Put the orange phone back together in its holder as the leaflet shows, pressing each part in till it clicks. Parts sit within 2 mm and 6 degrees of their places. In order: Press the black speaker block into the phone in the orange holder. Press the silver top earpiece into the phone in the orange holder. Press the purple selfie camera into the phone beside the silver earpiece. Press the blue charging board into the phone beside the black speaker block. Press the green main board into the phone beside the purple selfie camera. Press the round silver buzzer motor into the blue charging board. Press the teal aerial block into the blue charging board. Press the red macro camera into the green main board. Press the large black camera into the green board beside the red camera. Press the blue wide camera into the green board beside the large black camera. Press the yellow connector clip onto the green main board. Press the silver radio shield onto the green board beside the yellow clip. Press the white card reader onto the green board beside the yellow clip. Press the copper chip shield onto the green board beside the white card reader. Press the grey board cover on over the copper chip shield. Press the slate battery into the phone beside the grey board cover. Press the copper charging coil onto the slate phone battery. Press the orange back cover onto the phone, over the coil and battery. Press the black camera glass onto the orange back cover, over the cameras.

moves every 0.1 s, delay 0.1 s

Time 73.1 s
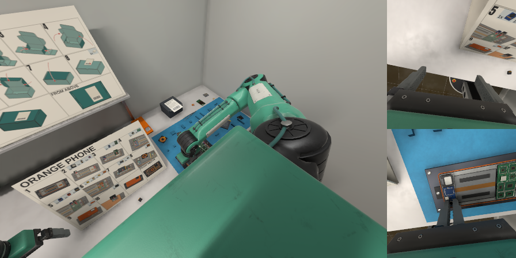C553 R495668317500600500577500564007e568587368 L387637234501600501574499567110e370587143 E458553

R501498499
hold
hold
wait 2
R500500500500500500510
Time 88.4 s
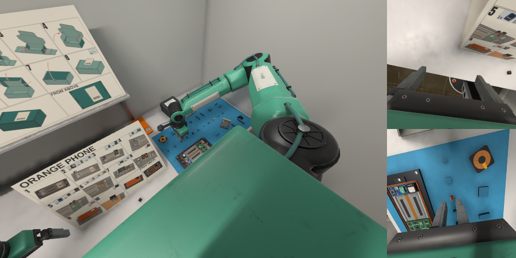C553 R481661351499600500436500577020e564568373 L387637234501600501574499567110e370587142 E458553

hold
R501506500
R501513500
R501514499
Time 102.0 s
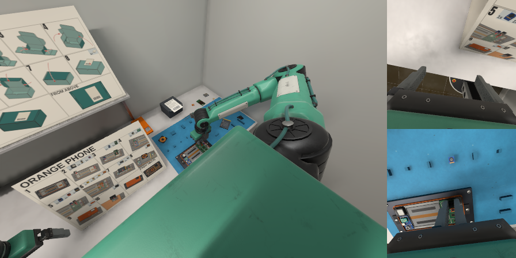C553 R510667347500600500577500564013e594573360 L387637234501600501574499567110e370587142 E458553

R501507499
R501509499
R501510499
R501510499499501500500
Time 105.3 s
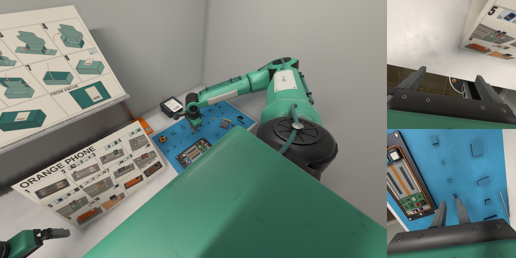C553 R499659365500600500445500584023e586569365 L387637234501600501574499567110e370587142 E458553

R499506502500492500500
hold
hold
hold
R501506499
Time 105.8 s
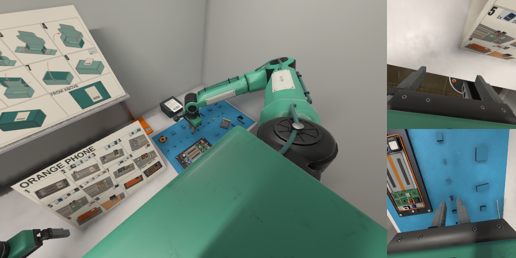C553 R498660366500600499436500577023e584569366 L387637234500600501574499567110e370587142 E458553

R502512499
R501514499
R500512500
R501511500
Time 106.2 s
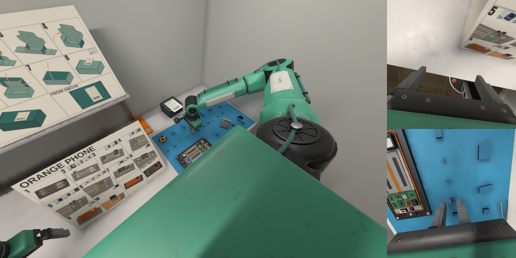C553 R498665366500600499437500577023e583571366 L387637234501600501574499567110e370587142 E458553

R501508499
R500504499
hold
hold
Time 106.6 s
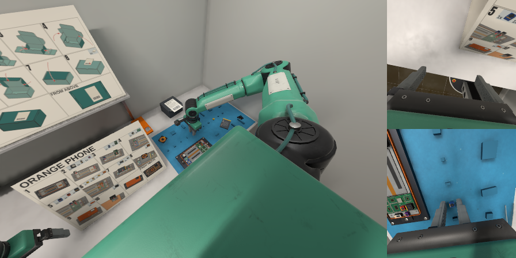C553 R498669366500600499437500577023e582572366 L387637234501600501574499567110e370587142 E458553

R501499499
R501499499501500500477
hold
hold
hold
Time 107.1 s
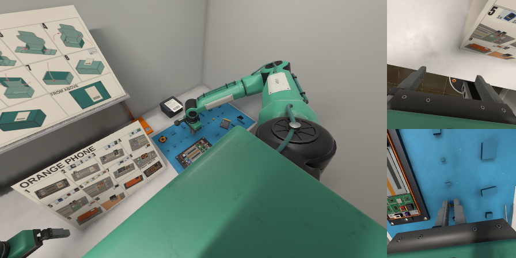C553 R499669366500600500437500577010e582572366 L387637234501600501574499567110e370587142 E458553

hold
hold
R501492499
R501484498
R504480490
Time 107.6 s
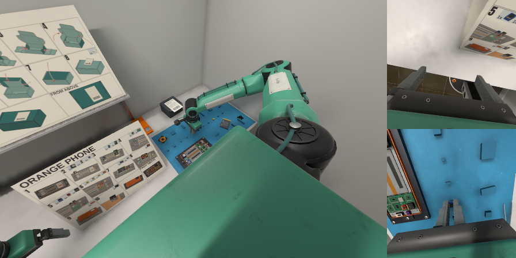C553 R499667366500600500437500577010e583572366 L387637234501600501574499567110e370587142 E458553

R507479479
R512485466
R515494458499499500500
R514502462
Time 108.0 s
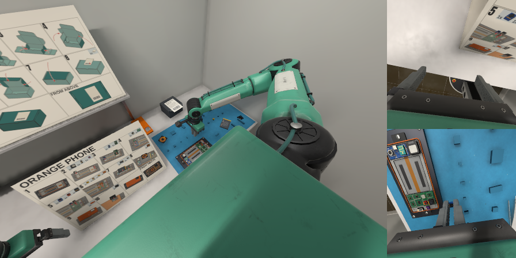C553 R503659352500600500436500577010e589570364 L387637234501600501574499567110e370587142 E458553

R510506470e501502499
R506509481
R503510491
R502507496
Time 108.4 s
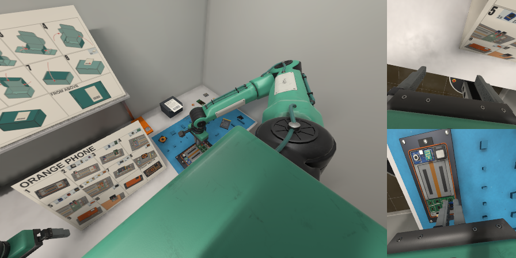C553 R506663344500600500436500577010e590570363 L387637234501600501574499567110e370587142 E458553

hold
hold
R501503500501500500500
R501507500
R501508500501500499500
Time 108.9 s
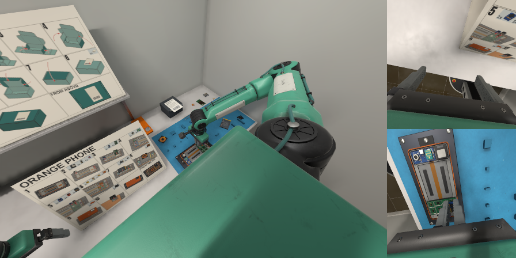C553 R506665343500600500436500577010e589571363 L387637234500600501574499567110e370587142 E458553

R501507500
R501507499
R501509499
R501510499
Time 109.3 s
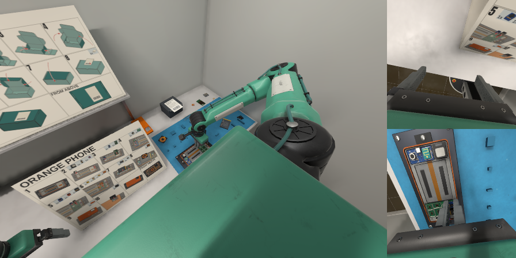C553 R506667344501600501436500577010e588573364 L387637234500600501574499567110e370587143 E458553

hold
hold
hold
R501505499
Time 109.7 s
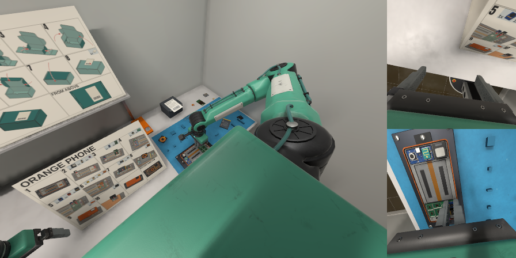C553 R506667344501600501436499577010e587573365 L387637234501600501574499567110e370587143 E458553

R501500499
R501499499
R500498499
hold
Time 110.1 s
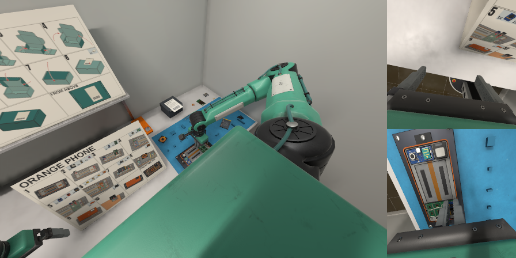C553 R506667343501600501436500577010e588573363 L387637234501600501574499567110e370587142 E458553

hold
hold
R500498499500500501510
R500498499500500501505
hold
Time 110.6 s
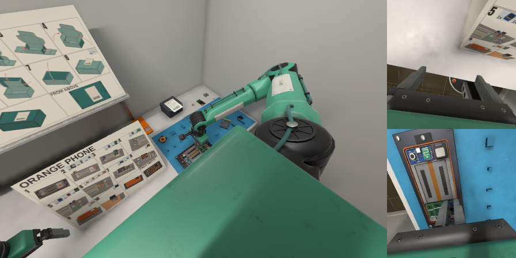C553 R506667343500600501436499577019e588573363 L387637234500600501574499567110e370587142 E458553

hold
R501495500
R502487500
R506484509
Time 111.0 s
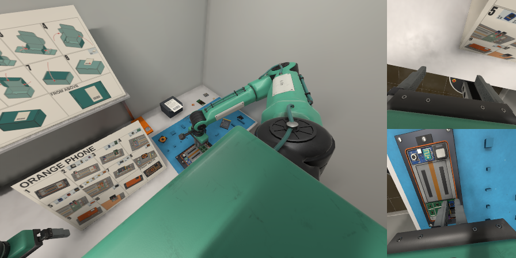C553 R506665343500600501436499577015e589572363 L387637234501600501574499567110e370587142 E458553

R514486524
R521490537
R525494546
R527496550
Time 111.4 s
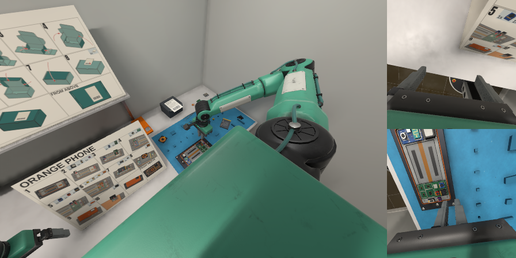C553 R514659359500600501436499577015e599566358 L387637234501600501574499567110e370587142 E458553

R528497551
R528497551500501500500
R528497550
R525497546
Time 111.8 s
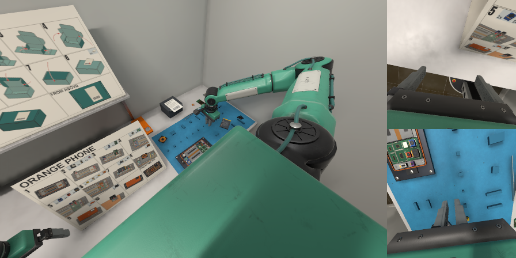C553 R526658382500600500436500577015e606563354 L387637234501600501574499567110e370587142 E458553

R522499539
R516502528e498498502
R509506516e497497503
R504506507
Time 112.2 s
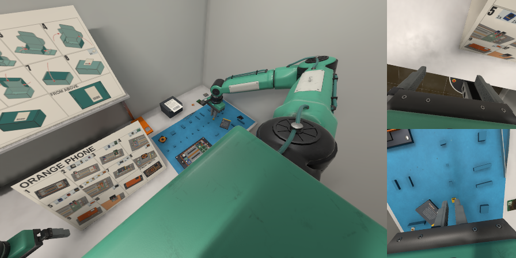C553 R533659394500600500436500577015e606562353 L387637234500600501574499567110e370587142 E458553

R502502502500500500500
hold
R501499499
hold
R500503499
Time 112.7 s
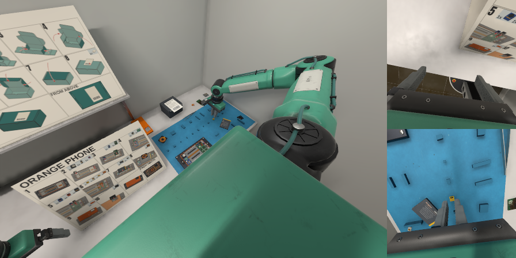C553 R534661396500600500436500577015e605562354 L387637234500600501574499567110e370587142 E458553

R500509499
R500513499
R500513499
R500511499
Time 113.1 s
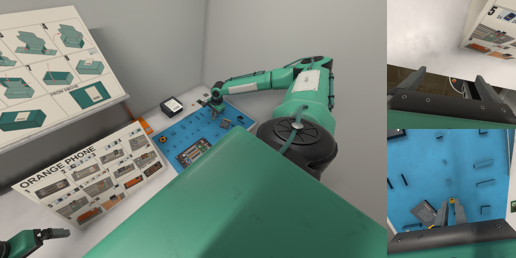C553 R534665396500600500436500577015e604563355 L387637234500600501574499567110e370587142 E458553

R500509499
R500506499
R500502499
hold
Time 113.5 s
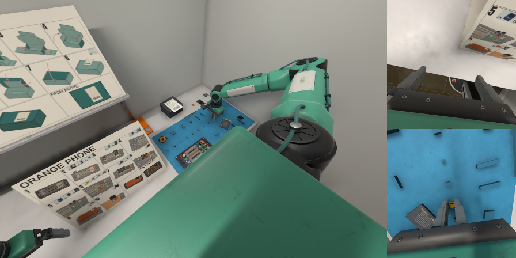C553 R534669396500600500436500577015e603565356 L387637234500600501574499567110e370587142 E458553

hold
R500499499500500500485
hold
hold
hold
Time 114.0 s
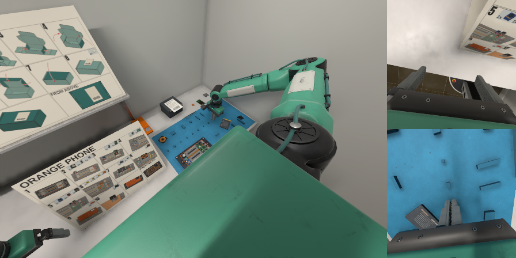C553 R534669396500600500436500577000e602565356 L387637234500600501574499567110e370587142 E458553

R501495499
R500487499
R498481492
R494479479
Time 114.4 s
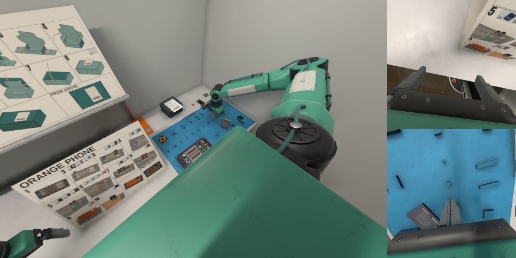C553 R534667395500600500436500577000e603564355 L387637234500600501574499567110e370587142 E458553

R490483465
R486489454
R484495448
R483499446
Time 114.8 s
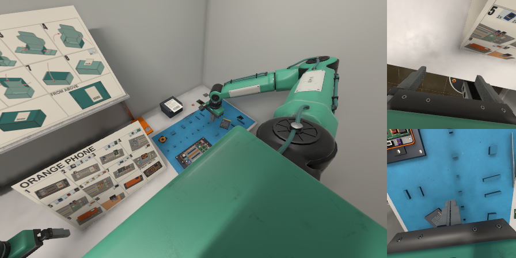C553 R528660379500600500436500577000e607562352 L387637234500600501574499567110e370587142 E458553

R483500447
R483499445
R484499446e489505509
R484500446e483507512
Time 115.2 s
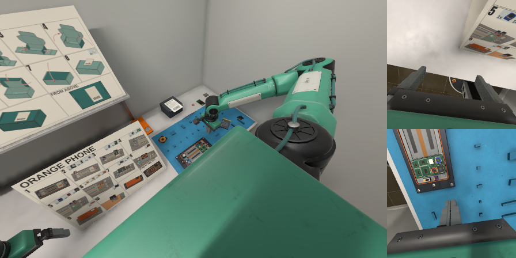C553 R522660358500600500436500577000e606564354 L387637234500600501574499567110e370587142 E458553

R484502452500499500500
R488505460
R492508472
R496510483
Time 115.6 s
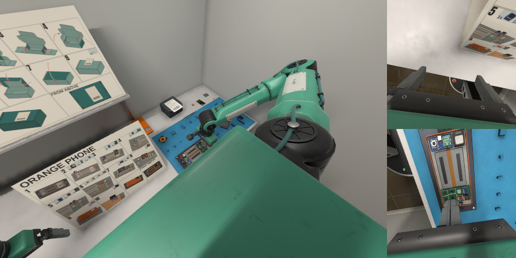C553 R515661338500600500436499577000e598568359 L387637234501600501574499567110e370587142 E458553

R499508492
R500504497
hold
hold
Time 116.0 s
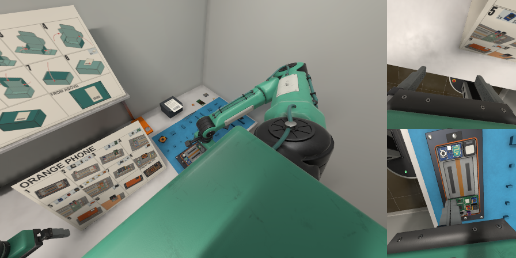C553 R514664333500600500436500577000e594571360 L387637234501600501574499567110e370587142 E458553

R502503501
R502507501
R501508500
R501508499500500501500
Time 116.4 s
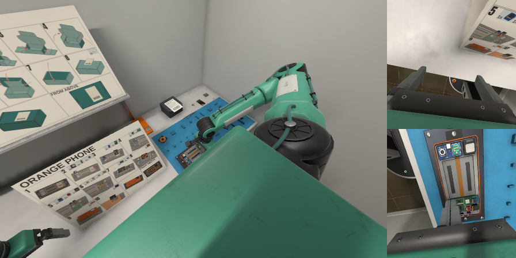C553 R514666333500600500436500577000e594572360 L387637234501600501574499567110e370587142 E458553

R502508500
R502510501
hold
hold
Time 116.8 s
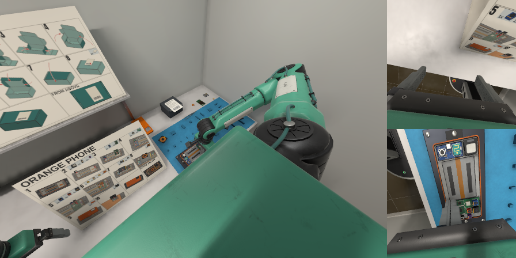C553 R514668334499600500436499577000e594573361 L387637234501600501574499567110e370587143 E458553

hold
hold
R502505500
R501500499
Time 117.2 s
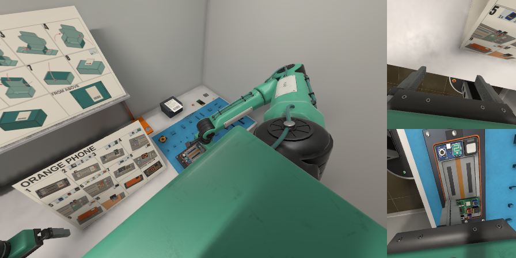C553 R514667334499600500436499577000e594573361 L387637234501600501574499567110e370587143 E458553

R501499499
R501498499
hold
hold
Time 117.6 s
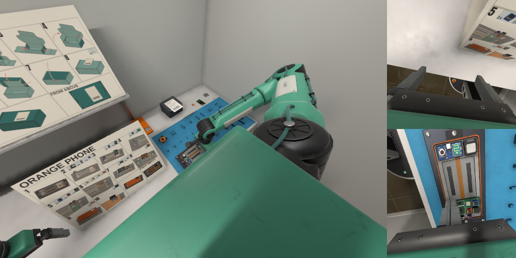C553 R514667333499600500436499577000e594572360 L387637234501600501574499567110e370587142 E458553

hold
R501498499500500500510
R501498499500500500507
hold
hold
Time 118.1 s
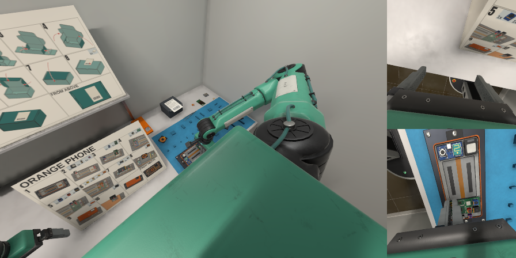C553 R514667333499600500436499577004e594572360 L387637234500600501574499567110e370587142 E458553

R500495500
R500488500
R507485504500507500500
R519486513500517500500
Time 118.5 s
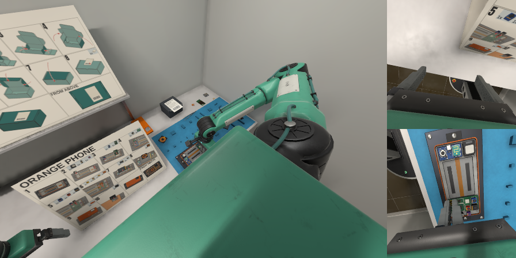C553 R514664333499600500437499578004e595571360 L387637234501600501574499567110e370587142 E458553

R529491520500526500505
R535495525500532500500
R537498527500534500500
R538499528500536500500
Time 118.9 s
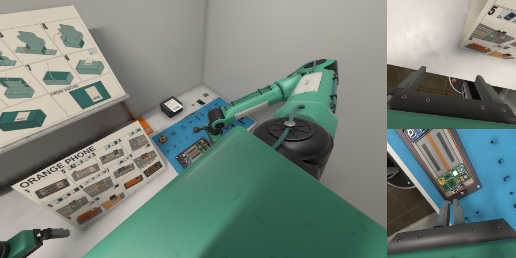C553 R527660343499600500474500597009e608564352 L387637234501600501574499567110e370587142 E458553

R537499528500536500500
R536498528500534499500
R537499528500534499500
R538499528500535500500e518490479
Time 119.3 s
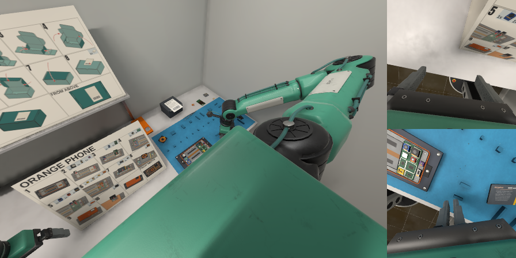C553 R543660356500600500528500596009e620556341 L387637234501600501574499567110e370587142 E458553

R538499527501535500500e515493480
R537499527501535500500e512494483
R537499527500535500500e508495487
R537499527500534500500e508495488
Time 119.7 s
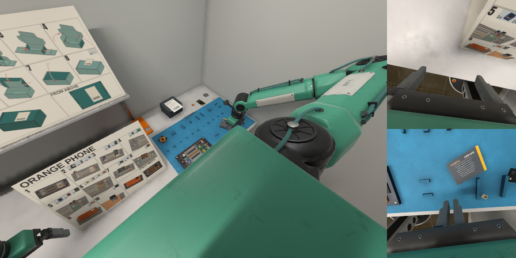C553 R562660370499600500578500562009e627552330 L387637234500600501574499567110e369587142 E458553

R535500526500532500500e506497491
R530501522500528500500e503500495
R523503516501522499500
R515506510501514499500
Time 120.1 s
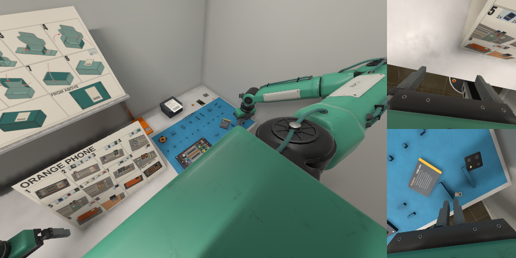C553 R574661379499600500596501527009e629551327 L387637234500600501574499567110e369587142 E458553

R507506505500506500500
R503503501500502500500
hold
hold
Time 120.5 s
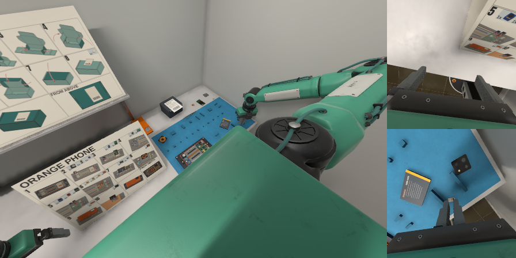C553 R577663381500600500598500517009e629551328 L387637234500600501574499567110e369587142 E458553

hold
hold
R499505499
R499512499
R500513499
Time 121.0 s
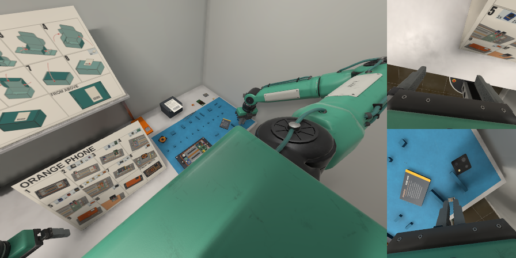C553 R577664382500600500598500517009e628552329 L387637234500600501574499567110e369587142 E458553

R500512499
R500510499
R501508499
R501504499
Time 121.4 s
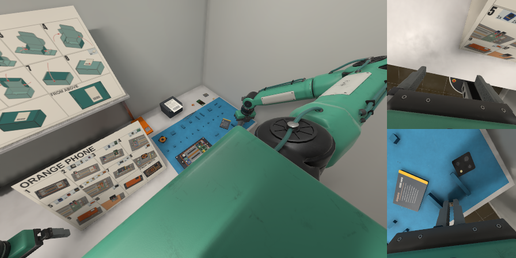C553 R577670381500600500598500518009e626553332 L387637234500600501574499567110e369587142 E458553

hold
hold
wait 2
R500499499500500500491
hold
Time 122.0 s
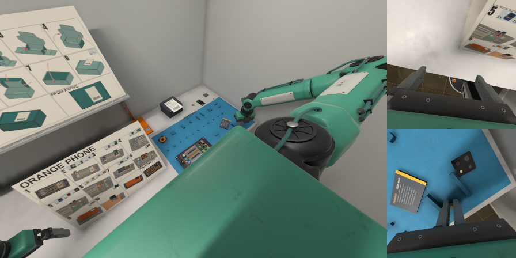C553 R577671381500600500598500518008e626553333 L387637234500600501574499567110e369587142 E458553

hold
hold
R500495499
R500487499
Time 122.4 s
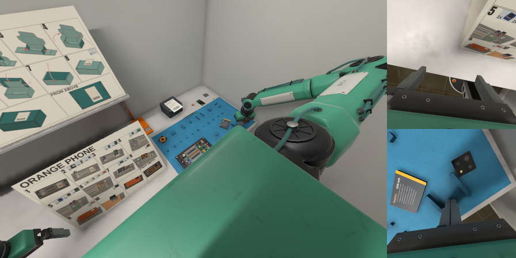C553 R577671381500600500598500518000e626553332 L387637234500600501574499567110e369587142 E458553

R494479495501495500500
R485474488500486500500
R474478482500477500500
R466487477500469500500
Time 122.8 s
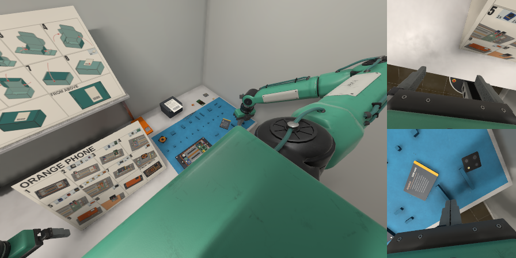C553 R570661377500600501593500537000e628551329 L387637234500600501574499567110e369587142 E458553

R461494473500465500500e496506508
R460497472500464500500
R461499472500465500500
R460500471499464500500
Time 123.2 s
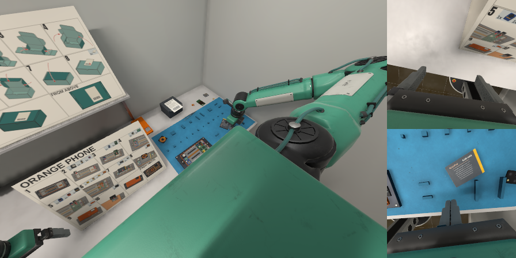C553 R555660367500600501565499576000e626553332 L387637234500600501574499567110e369587142 E458553

R460499472499464500500
R460499472500464500500
R461499473500464500500
R461499472500464500500
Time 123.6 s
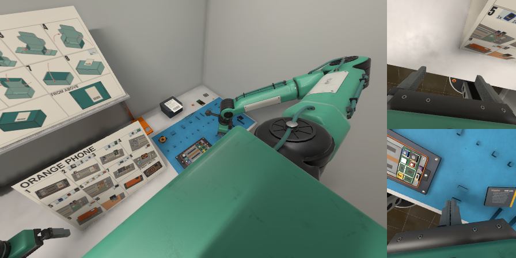C553 R537660355500600501515500599000e619557342 L387637234500600501574499567110e370587142 E458553

R460500472500464501500
R460500472500465501500
R463501474500467500500
R468504477500471500500e464515524
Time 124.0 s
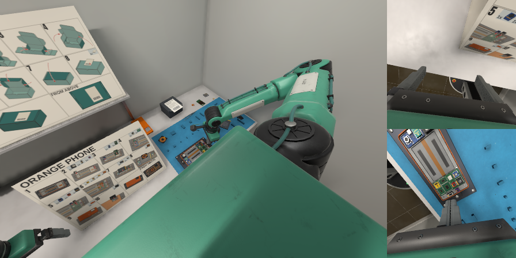C553 R520660343499600500461499592000e606565353 L387637234500600501574499567110e370587142 E458553

R476507482499478500500
R487510490500487500500
R495509495500494500500
hold
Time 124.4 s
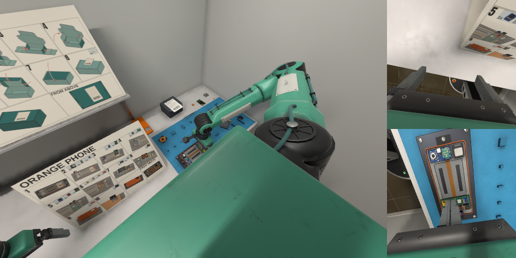C553 R511663336500600500436500577000e593571361 L387637234501600501574499567110e370587142 E458553

R501500499
hold
hold
R500504500
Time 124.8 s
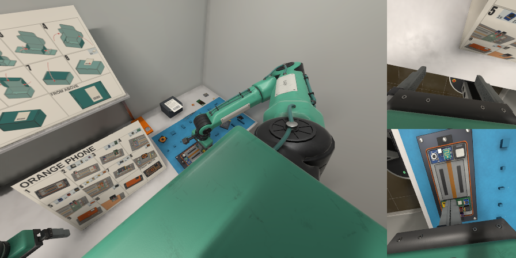C553 R511664336500600500436500577000e592571362 L387637234500600501574499567110e370587142 E458553

R500508500
R501508499
R501507499
R501507500
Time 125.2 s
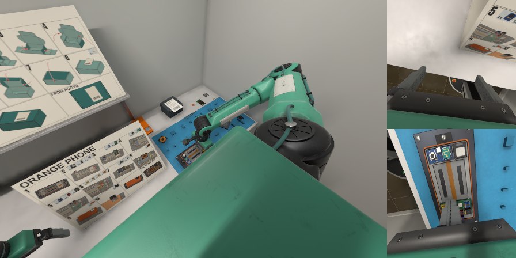C553 R511667336500600500436500577000e591573362 L387637234501600501574499567110e370587142 E458553

R501509499
R501510499
hold
hold
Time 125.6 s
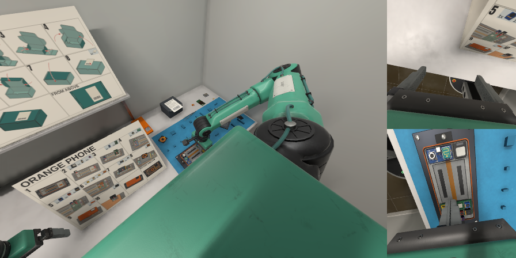C553 R511668337500600501436499577000e591573363 L387637234501600501574499567110e370587143 E458553

hold
R501504499
R501500499
R500499499
